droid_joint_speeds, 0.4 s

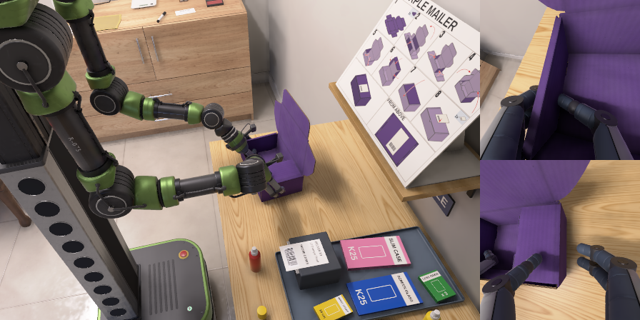R joints 1 -3 92 57 -76 62, 533 -103 89, 47 25 -85, 18 -97 -19, 53, tips 0 -36 146, 12 34 146, -12 33 147. L joints -16 -7 88 17 -44 90, 522 134 24, 54 32 -78, 17 -95 -27, 2, tips 0 4 139, 12 -16 147, -12 -14 146. Torso joints 741. Base. Camera 328 -877 945, 10 72 -68, 98 -20 -8

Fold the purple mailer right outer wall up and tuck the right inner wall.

[-0.33, -0.05, -0.01, -0.41, 0.41, 0.29, 0.57, 0.000, 0.000, 0.000, 0.000, 0.000, 0.000, 0.000, 0.000, 0.000, 0.00, 0.00, 0.00, 0.00, 0.00, 0.00, 1.00, 0.000, 0.000, 0.000, 0.000, 0.000, 0.000, 0.000, 0.000, 0.000, 0.000, 0.000, 0.000, 0.000]
